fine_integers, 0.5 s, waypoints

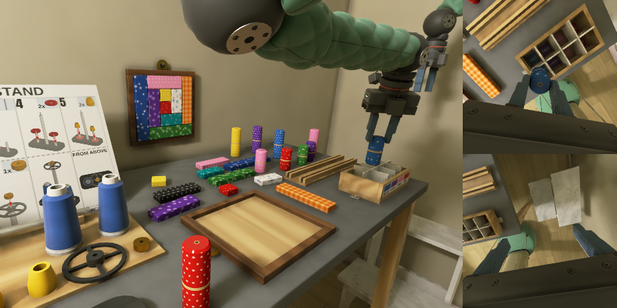R 545 -456 287, 0 0 -100, 0 -100 0, 110. L 509 -56 168, 15 -15 -98, -74 -67 0, 35. Base. Camera 232 692 317, 72 -63 -29, -65 -76 5
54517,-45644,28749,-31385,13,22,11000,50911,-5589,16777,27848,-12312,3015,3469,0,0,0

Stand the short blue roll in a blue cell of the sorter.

54544,-45579,28769,-31387,11,6,11000,49611,-6207,15752,27614,-12627,2905,2620,-1,1,2
